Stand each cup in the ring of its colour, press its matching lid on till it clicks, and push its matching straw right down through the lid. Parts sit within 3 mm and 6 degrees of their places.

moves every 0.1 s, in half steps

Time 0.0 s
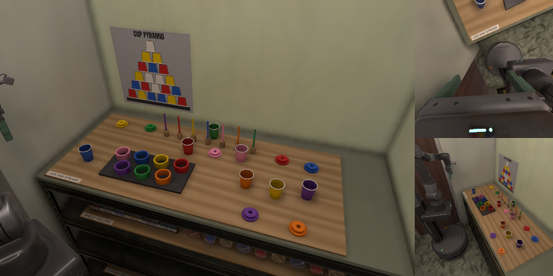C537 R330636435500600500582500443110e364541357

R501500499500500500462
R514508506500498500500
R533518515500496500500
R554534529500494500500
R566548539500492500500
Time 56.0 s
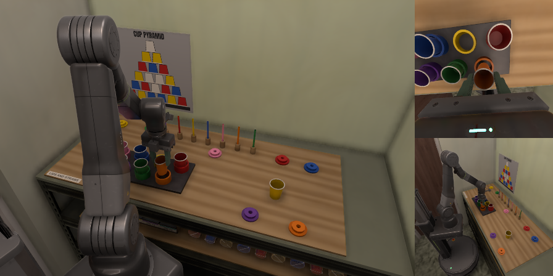C537 R453682450500600500595500469046e438550396

R501500499
hold
hold
R500516497
R500532497
R499536499
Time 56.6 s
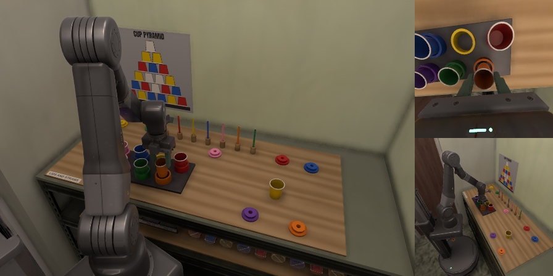C537 R453685450500600500595500469046e438551399

R500534500
R501526499
R500516497501500499526
R500506497
hold
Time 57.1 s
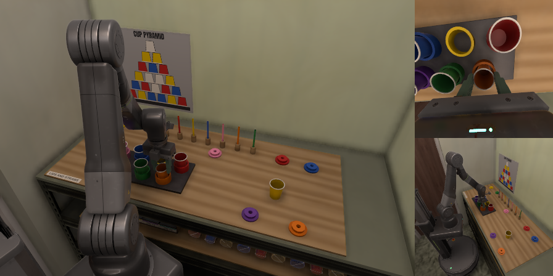C537 R453691450500600500595500469046e437554404

hold
hold
hold
hold
hold
R501476499
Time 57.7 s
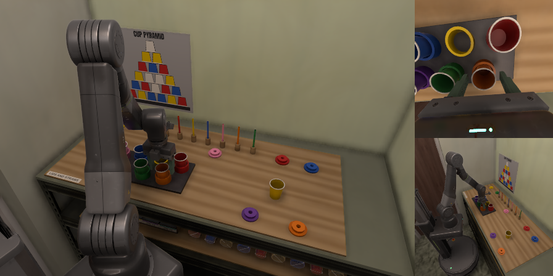C537 R453691450500600500595500469072e437554404

R503450497
R514436495
R534438493
R564458487
R588480484
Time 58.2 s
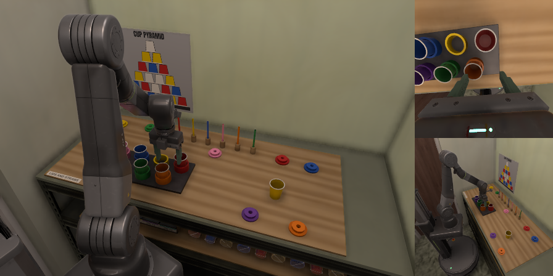C537 R463677448500600500595500469072e441548392

R600496481
R601504480
R601510480
R601510480
R603510482
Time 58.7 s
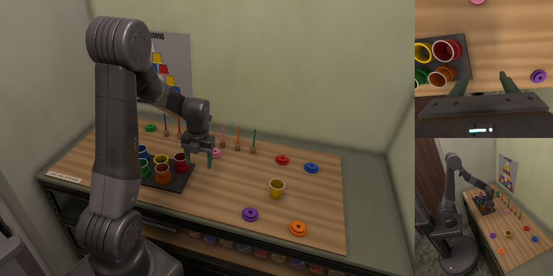C537 R491679443500600500595500469072e453550394

R601510480
R601510480
R601508480
R600508481
R600508481
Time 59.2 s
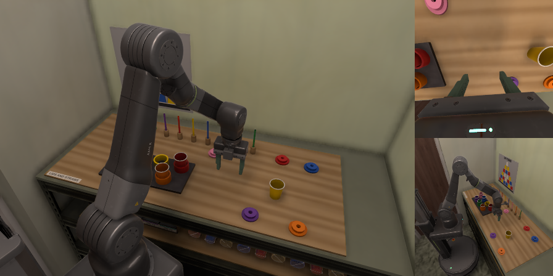C537 R519681438500600500595500469072e468555397

R600510479
R600508479
R600508481
R598508483
R591508481
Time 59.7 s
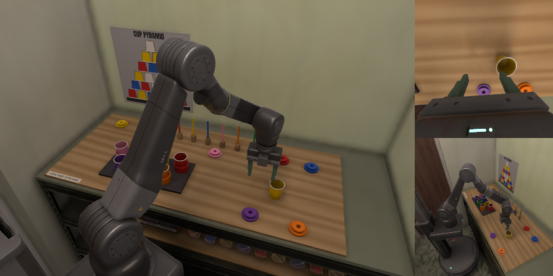C537 R547684433500600500595500469072e485563399

R583506484
R561504487
R539502492
R519500497
hold
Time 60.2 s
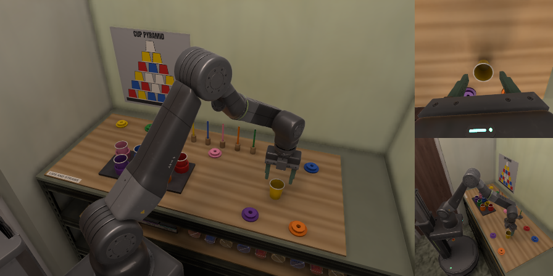C537 R560685431500600500595500469072e494569399

R497498500500500500500
hold
R497500500
R497520500
R497540500
R497542500
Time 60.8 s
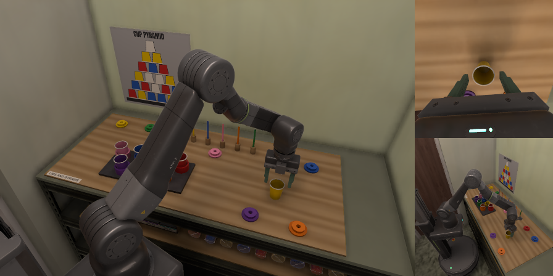C537 R560690431500600500595500469072e496571400

R497532500
R497516500
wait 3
R499498499
hold
R496498498
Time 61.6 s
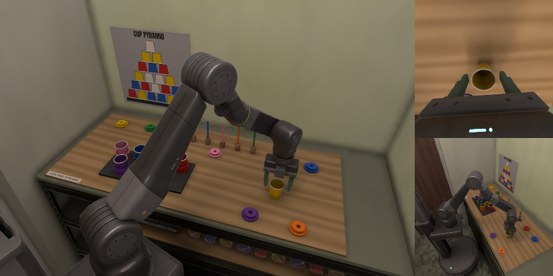C537 R560694431500600500595500469072e498573402

hold
hold
hold
R497498500500500500472
hold
hold
R499498499
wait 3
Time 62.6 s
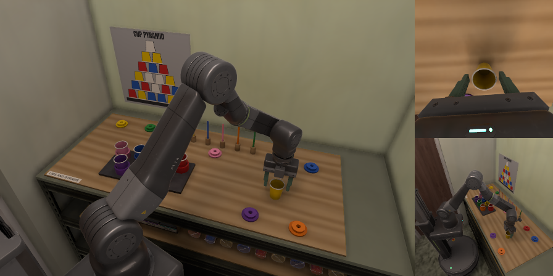C537 R559694431500600500595500469058e498573402

hold
hold
hold
R496486501
R489462502
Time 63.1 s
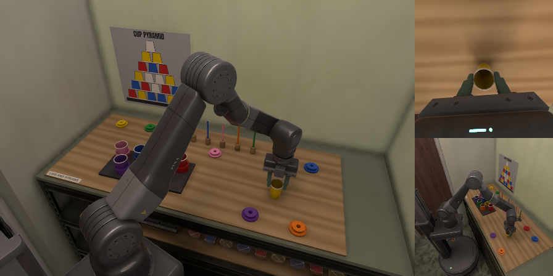C537 R559694431500600500595500469046e497572401

R467446511
R435444521
R412456532
R401470537
R397480538
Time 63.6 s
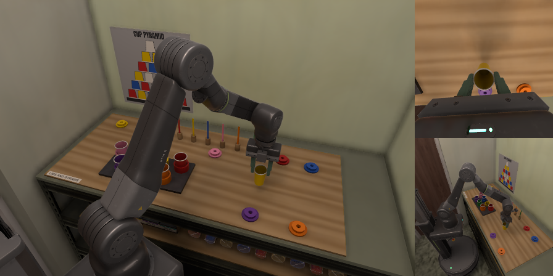C537 R541681438500600500595500469045e482562400

R395484537
R395484537
R398486537
R398486537
R395484537
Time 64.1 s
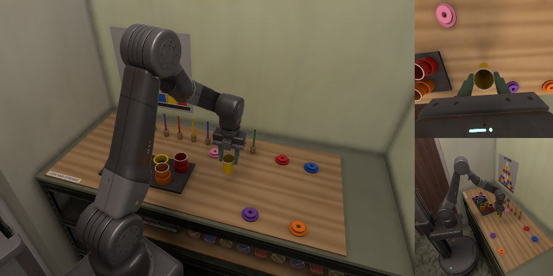C537 R516678447500600500595500469045e465555400

R395484537
R397484535
R398486537
R398486537
R398486537
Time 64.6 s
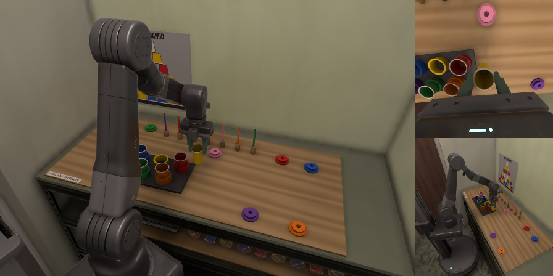C537 R484674459500600500595500469045e451552400

R398486537
R397492538
R395500537
R404514534
R418530529
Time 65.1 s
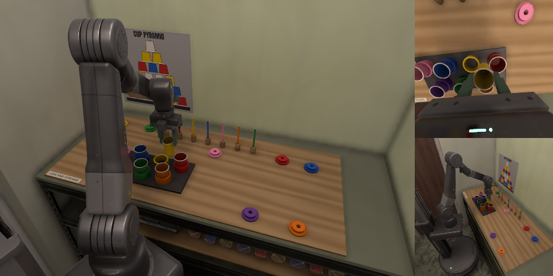C537 R456673469501600500595499469045e439553403

R443538520
R468538510
R489528502
hold
hold
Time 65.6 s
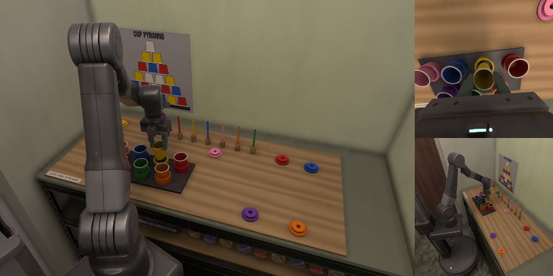C537 R448682473500600500595500469045e435556409

hold
hold
hold
R503500497
hold
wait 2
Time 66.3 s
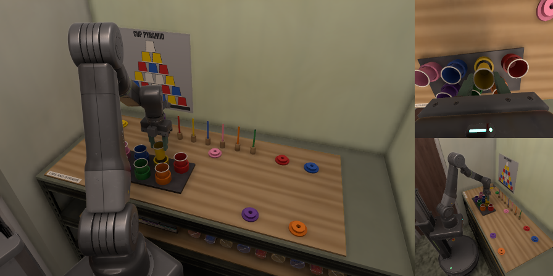C537 R448682473500600500595500469045e435556409

R500514497
R500530497
R500536497
R501534499
R500526497
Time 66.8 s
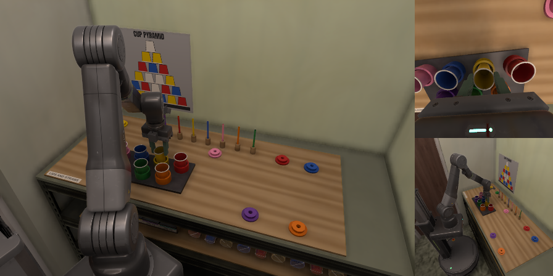C537 R448688473500600500595500469045e435560414

R500516497500500500527
R500506497
hold
hold
hold
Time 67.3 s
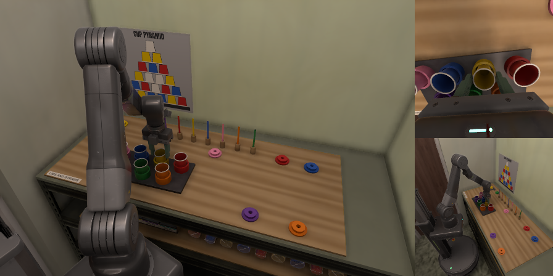C537 R448691473500600500595500469066e435561416

hold
hold
hold
R501474499
R503450500500500500488
R514438501
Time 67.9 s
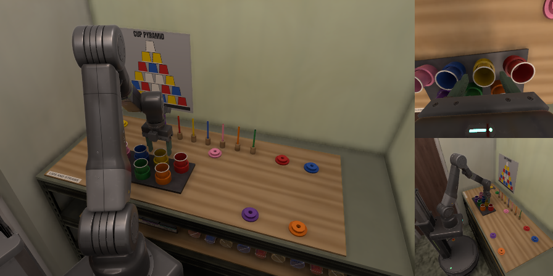C537 R448686473500600500595500469072e435558412

R531442507500496500500
R559462519500490500500
R582484527500486500500
R594502531500484500500
R596512531500482500500
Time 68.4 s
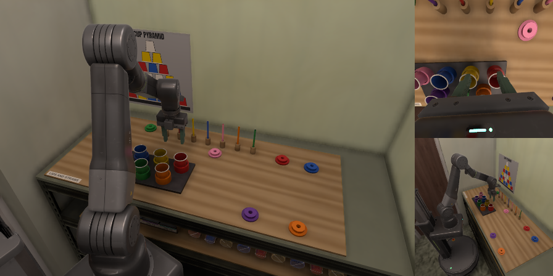C537 R463678478500600500597500477060e443559412

R596518531501480499500
R595520529501482499500
R592526529500482497500
R589532529500482497500
R582542527500484500500
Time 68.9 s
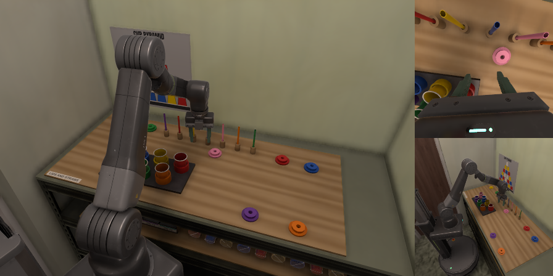C537 R491685488500600500600500496060e457569424

R573552523500486500500
R553564516501492499500
R535566511
R518554505
R506538500
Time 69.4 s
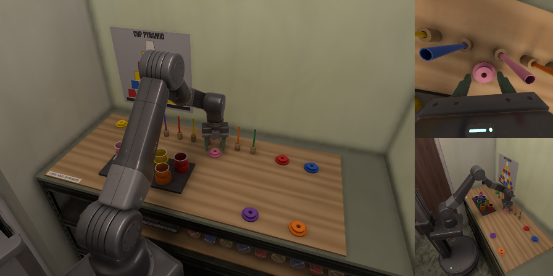C537 R505702492500600500600500503060e466582434

R499518499
R497504497500498500500
hold
R501498499
R501498499500500500476
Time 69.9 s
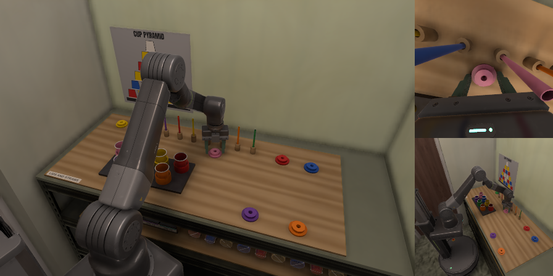C537 R505704492500600500600500504060e467583435

hold
hold
hold
hold
hold
R499494499500500500497
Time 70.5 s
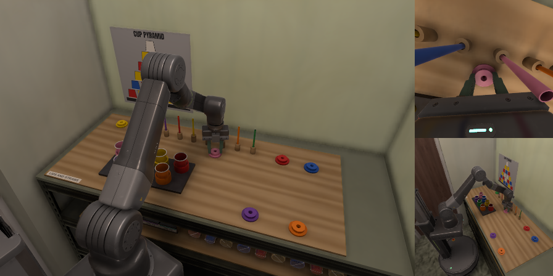C537 R505704492500600500600500504039e467583435

R493476498
R483454496
R462442494500504500500
R438442495500506500500
R417450492500508500500
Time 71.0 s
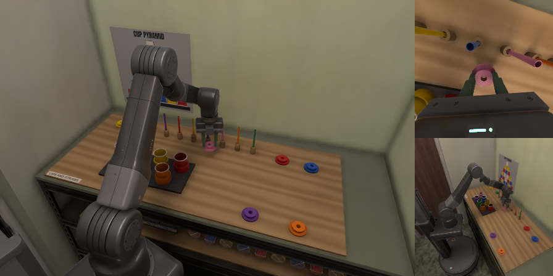C537 R496693492500600500600500501039e461575429

R407460491500510500500
R403470492501510501500
R400476492501510501500
R400480492499510501500
R398480493499512501500
